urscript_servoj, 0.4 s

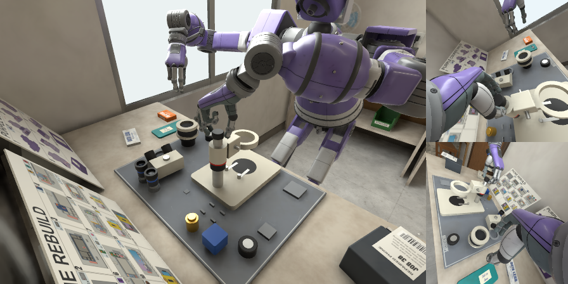R joints 68 81 -14 117 99 -77 -9, 447 -310 217, 0 -1 -100, 76 65 -1, 54, tips 15 13 125, 23 82 125, 6 81 125, -10 40 66. L joints 127 29 -82 84 102 -65 -16, 572 1 208, 0 2 -100, -33 94 2, 35, tips 16 -22 125, 25 -72 125, 7 -72 125, -10 -42 58. Torso joints 344. Base. Camera 932 361 514, -57 -60 -55, -72 69 -1
servoj([1.1825, 1.4125, -0.2364, 2.0377, 1.7218, -1.3414, -0.1504]) # right
rq_move(112) # right
set_thumb([0.015, 0.013, 0.125]) # right
set_index([0.023, 0.082, 0.125]) # right
set_middle([0.006, 0.081, 0.125]) # right
set_ring([-0.010, 0.040, 0.066]) # right
servoj([2.2094, 0.5033, -1.4359, 1.4637, 1.7842, -1.1392, -0.2872]) # left
rq_move(161) # left
set_thumb([0.016, -0.022, 0.125]) # left
set_index([0.025, -0.072, 0.125]) # left
set_middle([0.007, -0.072, 0.125]) # left
set_ring([-0.010, -0.042, 0.058]) # left
set_torso([0.344])
set_base([0.000, 0.000, 0.0000])

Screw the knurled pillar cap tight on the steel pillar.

servoj([1.1884, 1.4095, -0.2367, 2.0367, 1.7206, -1.3470, -0.1491]) # right
rq_move(111) # right
set_thumb([0.015, 0.012, 0.125]) # right
set_index([0.024, 0.082, 0.125]) # right
set_middle([0.006, 0.082, 0.126]) # right
set_ring([-0.010, 0.040, 0.065]) # right
servoj([2.3269, 0.5026, -1.5713, 1.7302, 1.2790, -1.2050, 0.8726]) # left
rq_move(158) # left
set_thumb([0.015, -0.021, 0.125]) # left
set_index([0.024, -0.072, 0.125]) # left
set_ring([-0.010, -0.040, 0.066]) # left
set_torso([0.343])
set_base([0.000, 0.000, -0.0004])
